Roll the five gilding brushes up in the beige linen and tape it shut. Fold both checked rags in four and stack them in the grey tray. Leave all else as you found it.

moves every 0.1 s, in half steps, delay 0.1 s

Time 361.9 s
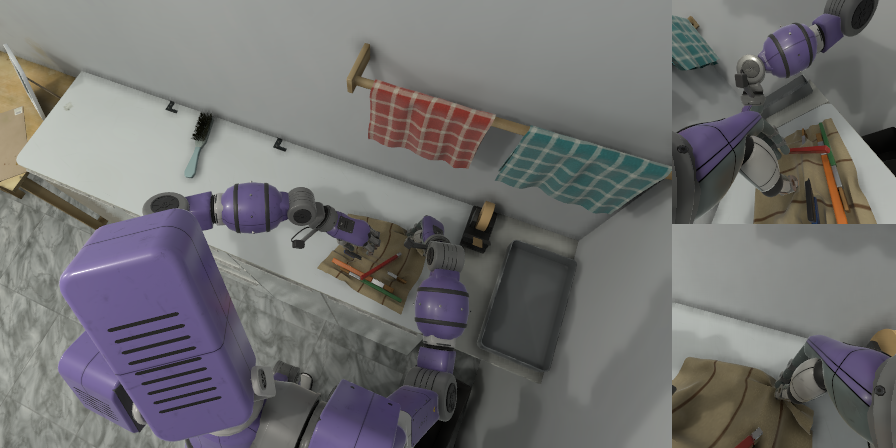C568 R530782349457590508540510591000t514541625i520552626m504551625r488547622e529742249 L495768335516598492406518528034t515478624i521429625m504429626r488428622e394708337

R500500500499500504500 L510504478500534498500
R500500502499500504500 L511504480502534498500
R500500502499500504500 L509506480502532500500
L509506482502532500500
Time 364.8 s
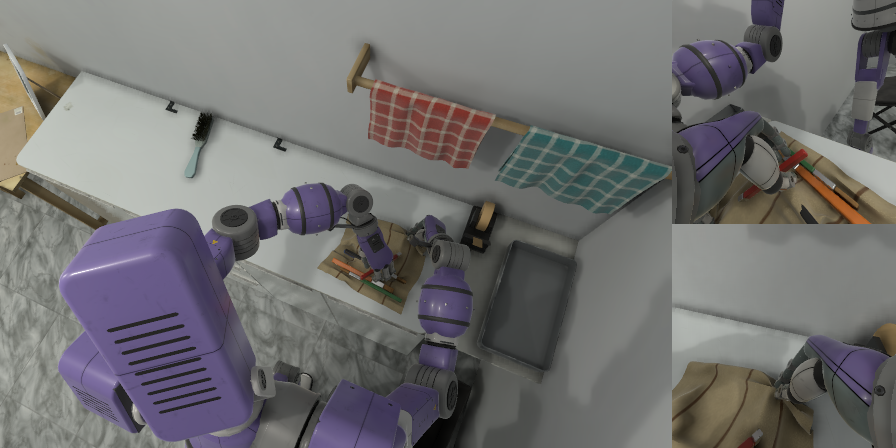C568 R530782350452587508540514591000t514541625i520552626m504551625r488547622e529741250 L501778325493598483443510581021t515471624i521435625m504435625r488434622e429712330

Lt500496500i500504500m500504500r500505500
Lt500496500i500504500m500504500r500505500
Lt500496500i500504500m500504500r500505500
Lt500496500i500504500m500504500r500505500
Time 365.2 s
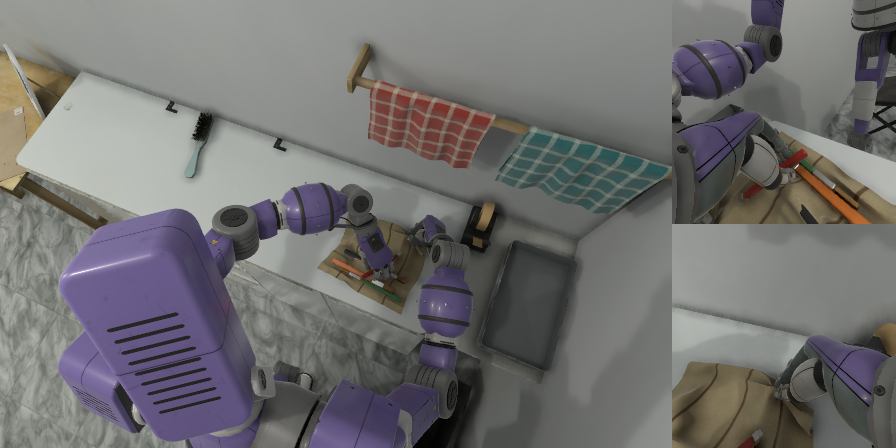C568 R530782350452587508540514591000t514541625i520552626m504551625r488547622e529741250 L501778325493598483443510581013t515467624i521439625m504439625r488440622e429712330

Lt499496500i500504500m500504500r500505500
Lt499498500i500505500m500504500r500505500
Lt500501500i499500500m500505500r500500499
Lt500495498i500502499m500500499r500501499
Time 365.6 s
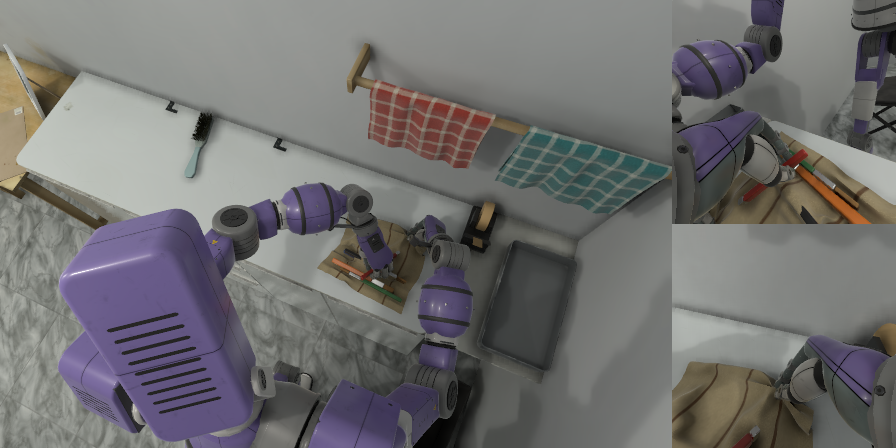C568 R530782350452587508540514591000t514541625i520552626m504551625r488547622e529741250 L501778325493598483443510581008t515466625i521443626m504444625r487445622e429712330

Lt501488496i500504498m500500499
Lt501482494i500508497m500502498
Li499509497r500502499
Lm500504498
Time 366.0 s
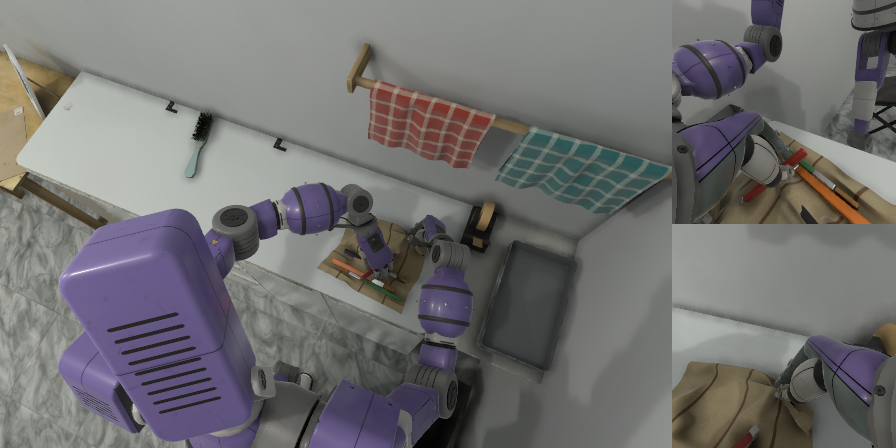C568 R530782350452587508540514591000t514541625i520552626m504551625r488547622e529741250 L501778325493598483443510582006t516463624i521442625m504443625r487444621e429712330

hold
hold
hold
hold
hold
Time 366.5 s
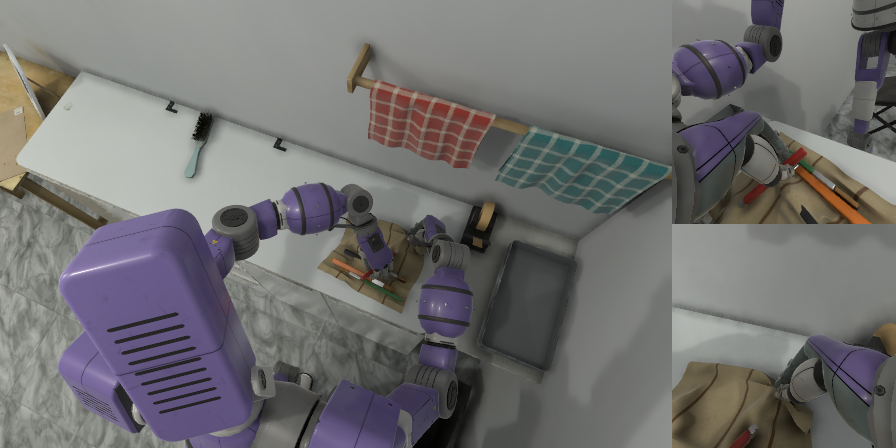C568 R530782350452587508540514591000t514541625i520552626m504551625r488547622e529741250 L501778325493598483443510581005t516463624i521442625m504443625r487445621e429712330

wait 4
L497498496
L493498495
L489498494
L489498494
L491498493
